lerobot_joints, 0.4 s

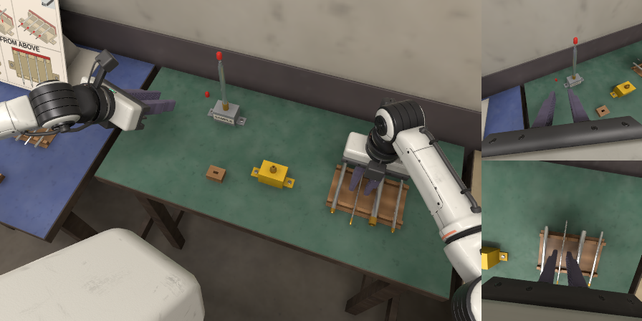R joints 100 33 -100 66 100 -89 36, 581 -245 29, 0 0 -100, -5 -100 0, 22. L joints 129 56 -118 111 -97 51 -138, 586 215 173, 67 -22 -71, -31 -95 0, 32. Torso joints 204. Camera 174 -123 797, 45 18 -87, 31 -95 -4
{"right_j1.pos": 99.7, "right_j2.pos": 32.6, "right_j3.pos": -100.3, "right_j4.pos": 66.2, "right_j5.pos": 99.7, "right_j6.pos": -88.7, "right_j7.pos": 35.7, "right_grip.pos": 17, "left_j1.pos": 129.0, "left_j2.pos": 55.7, "left_j3.pos": -118.0, "left_j4.pos": 111.0, "left_j5.pos": -97.1, "left_j6.pos": 51.0, "left_j7.pos": -137.7, "left_grip.pos": 25, "t1.pos": 204.2}

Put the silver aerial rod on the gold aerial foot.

{"right_j1.pos": 98.5, "right_j2.pos": 32.6, "right_j3.pos": -100.4, "right_j4.pos": 66.3, "right_j5.pos": 99.0, "right_j6.pos": -87.5, "right_j7.pos": 35.9, "right_grip.pos": 17, "left_j1.pos": 128.9, "left_j2.pos": 55.7, "left_j3.pos": -118.0, "left_j4.pos": 111.0, "left_j5.pos": -97.1, "left_j6.pos": 51.0, "left_j7.pos": -137.7, "left_grip.pos": 25, "t1.pos": 204.2}
